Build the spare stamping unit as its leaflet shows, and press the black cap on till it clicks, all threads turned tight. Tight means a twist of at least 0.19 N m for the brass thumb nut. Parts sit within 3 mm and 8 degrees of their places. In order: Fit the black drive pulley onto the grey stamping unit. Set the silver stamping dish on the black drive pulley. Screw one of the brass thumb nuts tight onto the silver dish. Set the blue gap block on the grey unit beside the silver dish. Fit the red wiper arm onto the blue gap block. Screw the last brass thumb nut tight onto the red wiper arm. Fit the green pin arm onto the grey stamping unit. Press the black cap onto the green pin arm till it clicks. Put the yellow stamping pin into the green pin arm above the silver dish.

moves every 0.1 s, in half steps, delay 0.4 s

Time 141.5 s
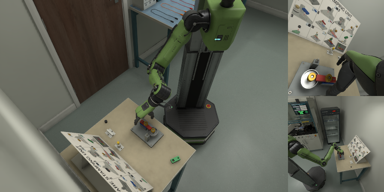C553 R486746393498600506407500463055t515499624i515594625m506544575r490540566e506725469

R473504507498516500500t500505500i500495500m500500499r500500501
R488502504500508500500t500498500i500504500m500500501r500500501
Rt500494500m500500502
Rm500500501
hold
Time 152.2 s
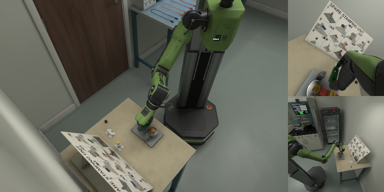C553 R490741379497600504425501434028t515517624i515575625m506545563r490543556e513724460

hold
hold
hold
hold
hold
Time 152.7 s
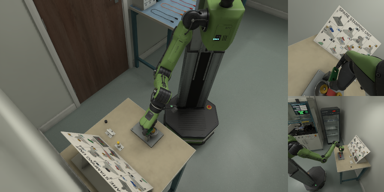C553 R494743376497600504431501428028t515517624i515575625m506545563r490543556e516726460

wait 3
R500512502
R500522502498500500500
R500520502
R500508500
hold
hold
R500502500
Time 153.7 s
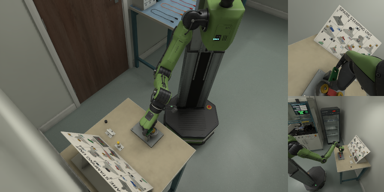C553 R494746377496600503431500428028t515517624i515575625m506545563r490543556e516727461

R500506500
R500506500
R500504498
R502504498
R502504500500498500500
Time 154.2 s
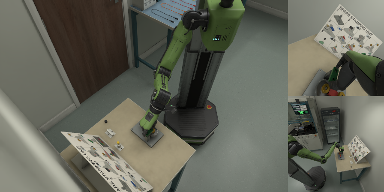C553 R494747377496600503431499428028t515517624i515575625m506545563r490543556e516727462

R502504502
R500502502
R498502502498502500500
R496504501
R498508500500500500500
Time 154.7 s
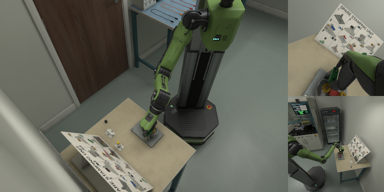C553 R494748377496600503432500427028t515517624i515575625m506545563r490543556e516728462

R500512500
R502510500500498500500
hold
hold
hold
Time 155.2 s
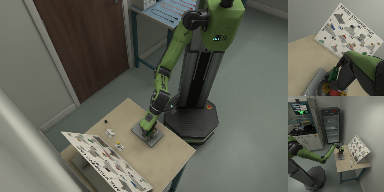C553 R494750377496600502431499427028t515517624i515575625m506545563r490543556e516728463

Rt500511499i501490499
Rt501500500i500500501
Rt500498500i500501500
Rt500497500i500502500
Rt500496500i500503499
hold
Ri500503500m500499502r500499502
R500498500t500499500m500499506r500499505
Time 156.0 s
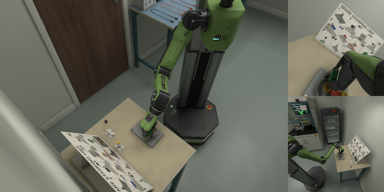C553 R494750377496600502432499427030t515515624i514577626m506545563r490543556e516728463

Rt500501500m500498507r500499505
Rt500501500i501500500m500499507r500499505
Rm500500505r500499505
Rr500499504
Rm500501502r500499503
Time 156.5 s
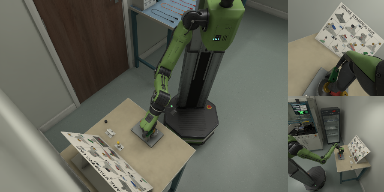C553 R494751377496600502432499427035t515512624i514580625m506544564r490543557e516728463

R500488500
R498468500502502500500
R485448505505504503500t500508500i500492500
R466434514507504507500t500512500i500488500
R445438523512504512500t500512500i500489500
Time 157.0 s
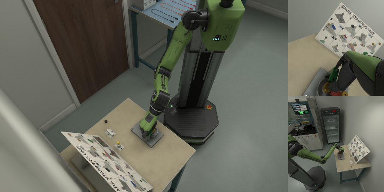C553 R494750377496600502432499427034t515513624i515581625m506543573r490541565e516728463

R426448531517502517500t500504499i500496499
R415474535519498519500t500501500i500498500
R409502538522494521500t500502499i500496499
R409530540522490521500t501510498i501489498m500500498r500500498
R411544539520488521500t500501500i500499500m500500501r499500500
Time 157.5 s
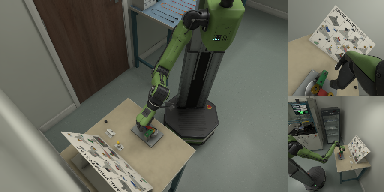C553 R487738380491599507430499429020t515522624i515571625m506544574r490540566e511723460

R415550539518486521500t500507499i500494499m500500499r500500499
R417552538516482522500t499496501i499506501m500500501r500500501
R419554538516480522500i499504501
R420554540514478522500
R421552538514476522500
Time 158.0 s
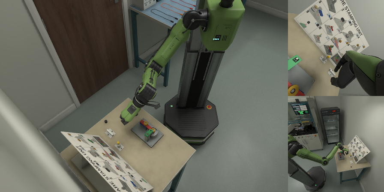C553 R464739390473593524434500425009t516529623i516563624m506544573r490540565e501718466

R425548537512474522500
R438540531509476519500
R455528524507482515500
R472516515504488510500
R489506506
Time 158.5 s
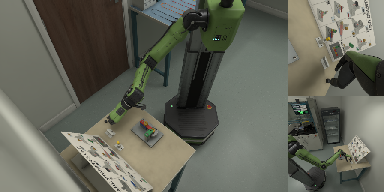C553 R444752399453583530447500415015t515526624i515568625m507544574r490540566e494718478

hold
hold
hold
hold
hold
